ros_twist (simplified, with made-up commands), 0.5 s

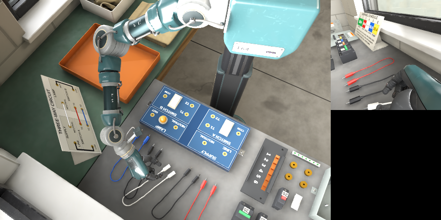R 410 -224 88, -22 61 -76, 93 36 1, 12, tips 15 28 124, 15 65 125, 6 44 74, -10 40 66, -21 39 60. Base. Camera 634 -103 1113, -41 -13 -90, -21 98 -5

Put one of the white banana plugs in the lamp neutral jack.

twist: {linear: {x: -0.004, y: 0.006, z: -0.069}, angular: {x: 0.00, y: 0.00, z: 0.00}}
gripper: {position: 0.012}
thumb: {thumb_x: 0.000, thumb_y: 0.000, thumb_z: 0.000}
index: {index_x: 0.000, index_y: 0.000, index_z: 0.000}
middle: {middle_x: 0.000, middle_y: 0.000, middle_z: 0.000}
ring: {ring_x: 0.000, ring_y: 0.000, ring_z: 0.000}
little: {little_x: 0.000, little_y: 0.000, little_z: 0.000}
cmd_vel: {linear: {x: 0.000, y: 0.000}, angular: {z: 0.000}}
